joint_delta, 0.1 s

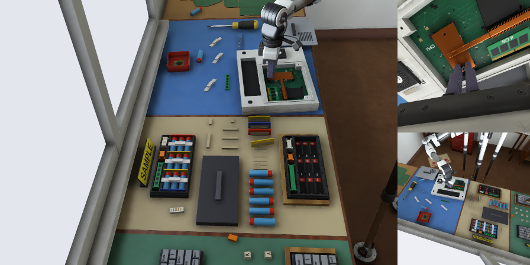R joints 20 72 -92 113 -107 95 61, 592 276 803, 0 0 -100, -52 85 0, 8. Torso joints 638. Base. Camera -135 1232 1679, 56 -46 -69, -69 -72 -8

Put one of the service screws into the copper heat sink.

R502468520499478530812492 B500500500
